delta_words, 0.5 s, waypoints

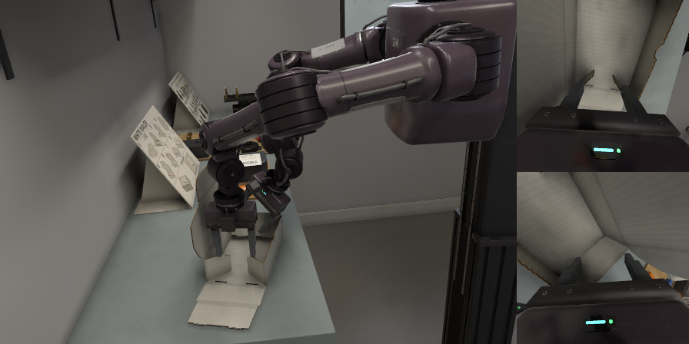R -64 547 1017, -52 82 24, -62 -56 55, 81. L -99 543 848, 0 100 0, 99 0 -15, 70. Base. Camera 1476, -3 38 92, 100 8 0

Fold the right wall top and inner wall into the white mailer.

R left 6 down 10 away 2 tipaway 5 ccw 9 tipright 6 open 1 L right 3 down 8 near 1 tipright 1 open 1 B500500500
